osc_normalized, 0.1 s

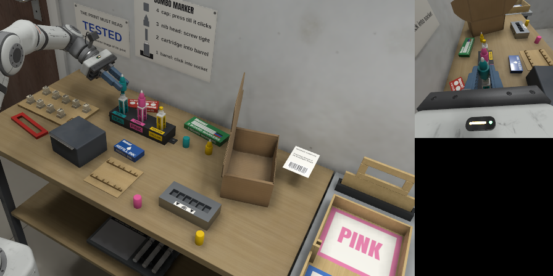R 665 -126 140, -20 -88 -43, -98 22 0, 22. Base. Camera -329 -614 819, 77 15 -63, 26 -96 9

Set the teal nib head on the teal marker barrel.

[0.000, 0.000, -0.008, 0.000, 0.000, 0.000, 1.00, 0.000, 0.000, 0.000]
